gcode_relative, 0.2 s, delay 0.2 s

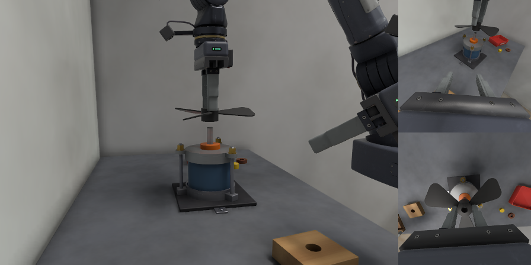R 511 -281 199, 1 0 -100, -24 -97 0, 35. L 443 -35 157, 35 -77 -53, -91 -41 0, 56. Base. Camera 790 266 235, -42 -90 -15, -91 42 -1

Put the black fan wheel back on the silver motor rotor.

T1 G91 G1 X0.0 Y0.2 Z-0.9 A0.0 B0.0 C0.0 S0.3
